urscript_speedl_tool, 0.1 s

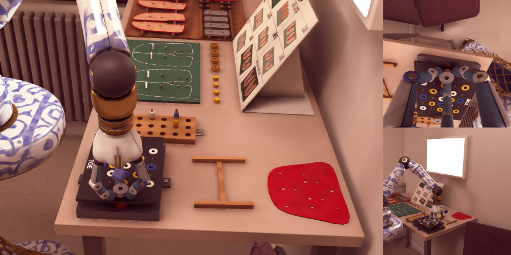R -107 638 683, 0 100 1, -93 0 36, 25, tips 0 -20 146, 17 10 146, -18 11 146. Base. Camera 702, 3 58 81, 100 -4 0

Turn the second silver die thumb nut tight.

speedl(in_tool([0.000, 0.000, 0.000, -0.01, 0.00, -1.20]), a=5)
rq_move(207)
set_thumb([0.000, -0.014, -0.003])
set_index([0.011, 0.000, 0.001])
set_middle([-0.009, 0.005, -0.003])
set_base([0.000, 0.000, 0.00])
